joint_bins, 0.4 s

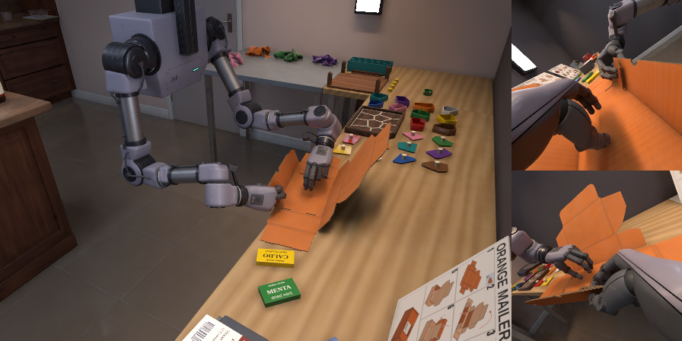R joints -2 7 109 66 -62 17, 476 -95 869, -6 92 -38, 100 6 0, 8, tips 15 35 123, 21 56 124, 5 61 124, -12 43 56, -28 39 51. L joints 31 -11 75 46 -92 -72, 564 11 848, 4 -33 -94, -9 94 -33, 46, tips 15 -16 125, 23 -78 125, 5 -78 125, -11 -40 66, -27 -38 59. Torso joints 439. Base. Camera 900 -1032 1551, -40 76 -51, 89 46 0

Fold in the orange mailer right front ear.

114 119 142 113 136 134 0 128 128 128 128 128 128 128 127 128 128 128 128 128 129 127 130 129 124 133 119 120 134 128 128 128 128 128 128 128 128 128 128 128 128 128 128 128 128 128 128 128
